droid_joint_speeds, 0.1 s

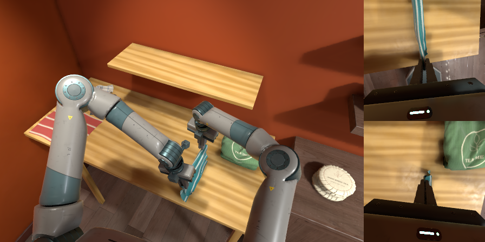R joints 110 4 -112 75 -72 75 75, 685 41 122, 12 -1 -99, -16 -99 -1, 3. L joints 127 22 -122 129 100 -49 98, 472 40 117, 14 -17 -98, 1 -99 17, 10. Torso joints 590. Base. Camera 70 -114 983, 62 26 -74, 41 -91 2

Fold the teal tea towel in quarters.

[-0.11, -0.39, -0.13, -0.32, -0.04, 0.10, 0.32, 1.00, -0.19, 0.49, -0.20, 0.25, -0.61, 0.29, 0.07, 1.00, 0.000, 0.000, 0.001, -0.01]
